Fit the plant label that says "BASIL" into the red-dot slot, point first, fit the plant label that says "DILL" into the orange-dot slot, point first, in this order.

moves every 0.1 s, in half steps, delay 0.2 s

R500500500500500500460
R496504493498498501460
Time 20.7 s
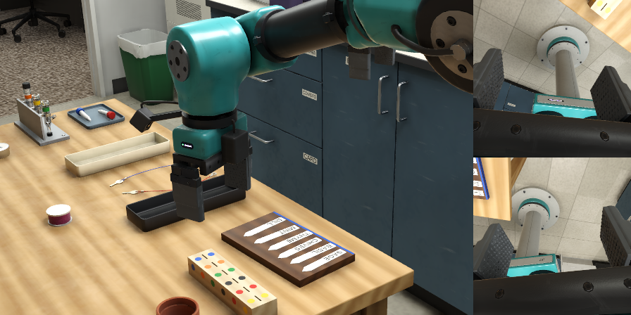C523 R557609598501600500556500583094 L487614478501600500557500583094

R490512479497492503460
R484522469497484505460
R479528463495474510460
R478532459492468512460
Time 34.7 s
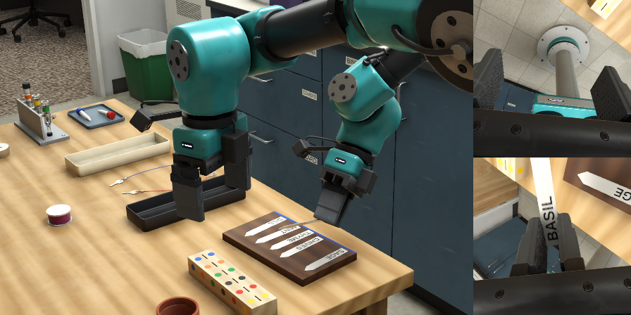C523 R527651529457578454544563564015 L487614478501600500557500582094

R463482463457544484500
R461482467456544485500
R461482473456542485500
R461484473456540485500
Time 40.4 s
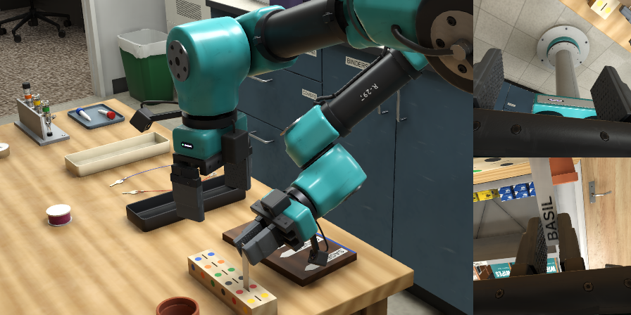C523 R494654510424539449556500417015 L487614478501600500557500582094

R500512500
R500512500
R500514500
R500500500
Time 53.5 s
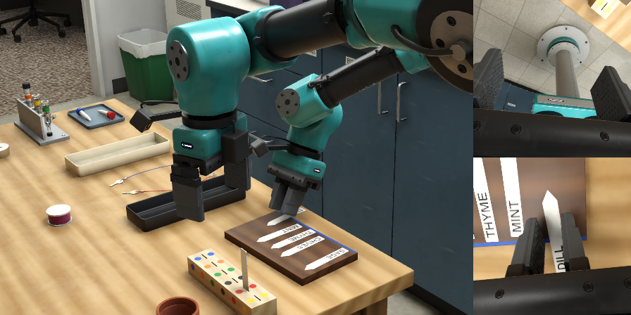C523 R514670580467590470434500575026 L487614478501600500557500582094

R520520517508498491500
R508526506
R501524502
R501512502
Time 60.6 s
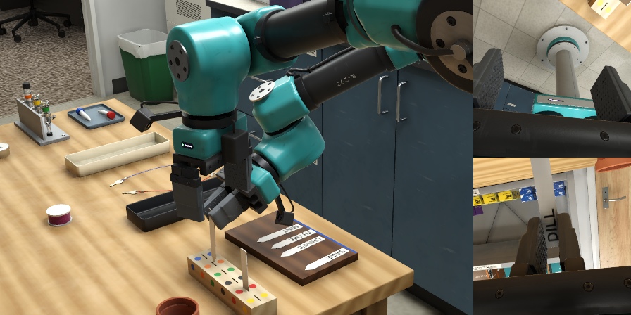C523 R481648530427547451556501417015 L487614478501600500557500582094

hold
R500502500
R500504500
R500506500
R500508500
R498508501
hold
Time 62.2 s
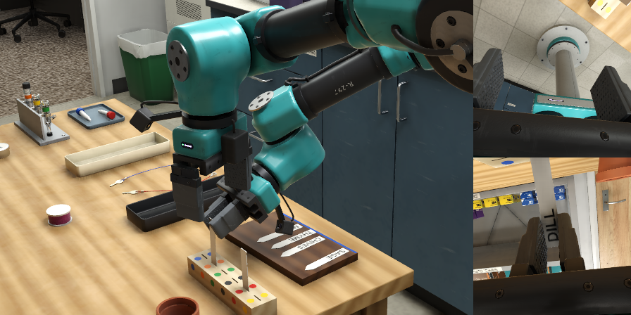C523 R481653530427547450556501417015 L487614478501600500557500582094

R498510501
R500510500
hold
R500506500500500497500
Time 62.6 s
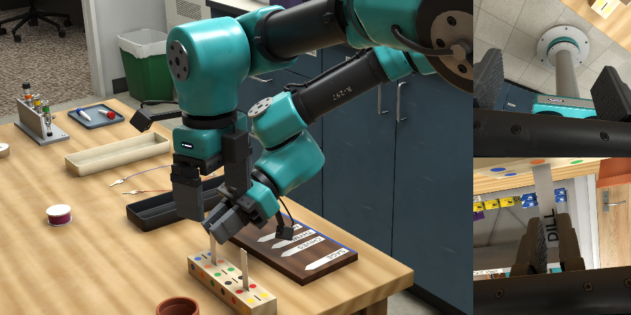C523 R481656530427547451556501417015 L487614478501600500557500582094

hold
hold
hold
R500500500500500500500
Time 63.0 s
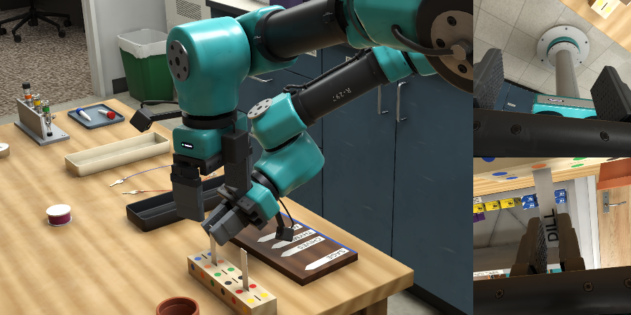C523 R481656531427547450556500417015 L487614478501600500557500582094

hold
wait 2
R500500500500500500510
R500500500500500500506
hold
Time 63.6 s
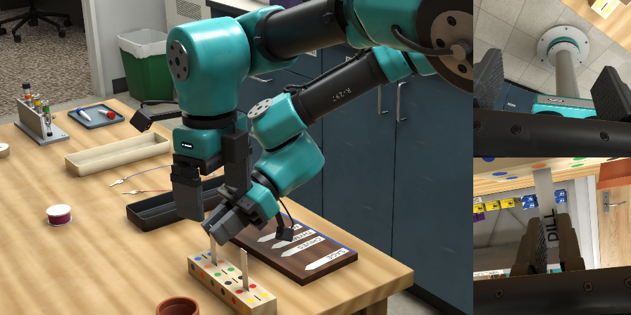C523 R481656531427547450556500417017 L487614478501600500557500582094

hold
R501500502
R505500503
R514498507
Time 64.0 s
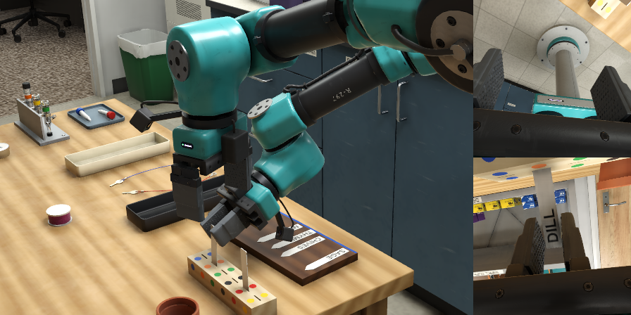C523 R481656531427547450556500417021 L487614478501600500557500582094

R520488512
R527476519500500500529
R538466526
R546458529
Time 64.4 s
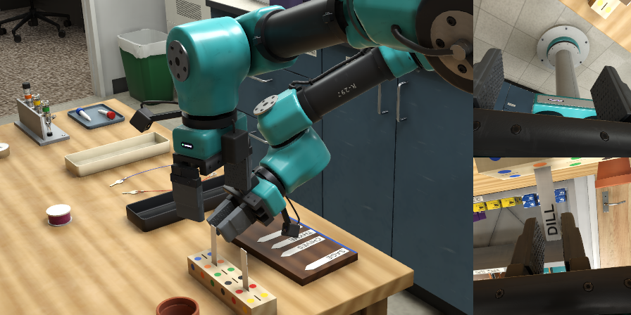C523 R485653533427547451556500417027 L487614478501600500557500582094

R549450532
R540452529
R531460521
R520474512
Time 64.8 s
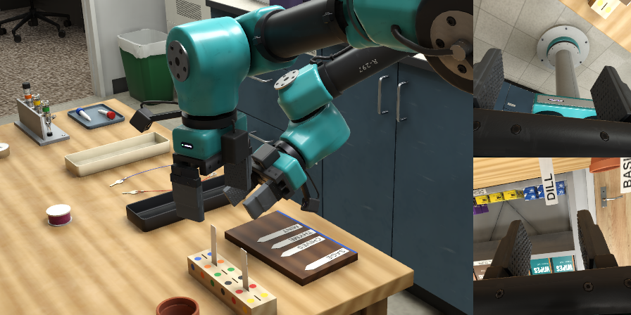C523 R495643540427547451556500417050 L487614478501600500557500582094

R509486508
hold
hold
hold
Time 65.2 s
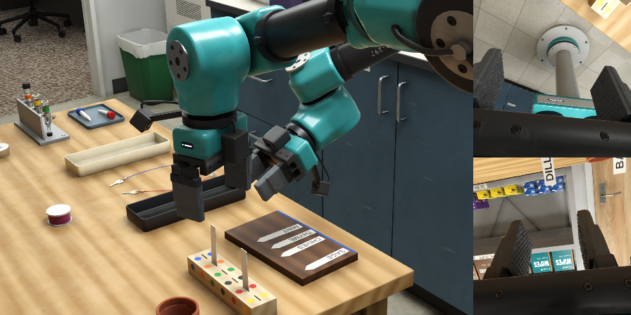C523 R497640542427547450556500417050 L487614478501600500557500582094

hold
hold
hold
hold
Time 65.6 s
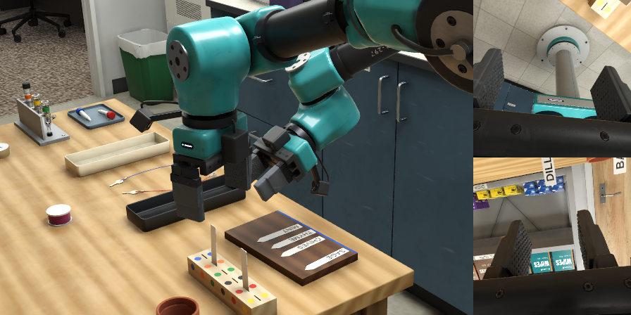C523 R497640542427547450556500417050 L487614478501600500557500582094

hold
hold
hold
hold
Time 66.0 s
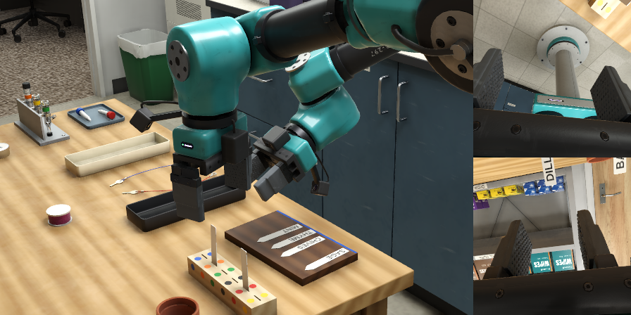C523 R497640542427547450556500417050 L487614478501600500557500582094

done
